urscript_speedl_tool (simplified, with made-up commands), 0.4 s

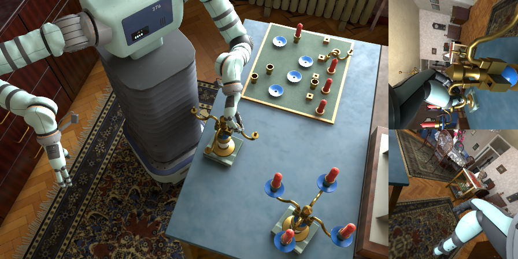R -444 1017 455, 0 100 0, 16 0 -99, 81, tips 12 -8 104, 17 86 105, 4 87 105. L 83 1056 603, 45 79 -42, 40 24 89, 0, tips 13 -31 104, 18 -47 105, 4 -40 104. Base. Camera 1258, -5 87 50, 100 6 0

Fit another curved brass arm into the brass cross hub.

right: speedl(in_tool([0.000, 0.000, 0.000, 0.00, 0.00, 0.00]), a=5)
right: rq_move(0)
right: set_thumb([0.000, 0.000, 0.000])
right: set_index([0.000, 0.000, 0.000])
right: set_middle([0.000, 0.000, 0.000])
left: speedl(in_tool([0.010, 0.007, 0.005, -0.07, -0.12, -0.02]), a=5)
left: rq_move(255)
left: set_thumb([0.000, 0.000, 0.000])
left: set_index([0.000, 0.000, 0.000])
left: set_middle([0.000, 0.000, 0.000])
set_base([0.000, 0.000, 0.000])
